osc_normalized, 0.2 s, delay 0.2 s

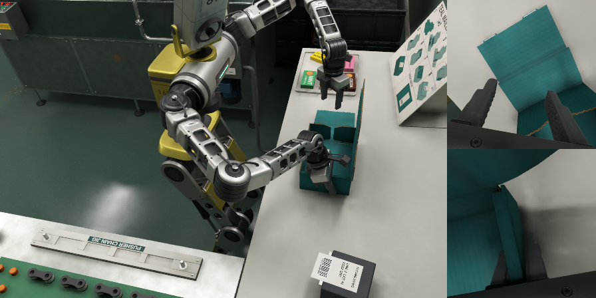R 506 -145 21, 37 4 -93, 10 -100 0, 9. L 432 170 112, 0 -1 -100, 80 -60 1, 60. Base. Camera 604 -1016 1072, -33 63 -70, 92 36 -11

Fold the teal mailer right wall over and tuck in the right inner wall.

[-0.026, -0.005, -0.001, 0.000, 0.004, -0.002, 0.87, -0.002, 0.203, -0.020, -0.007, 0.009, -0.459, -0.09, 0.000, 0.000, 0.000]
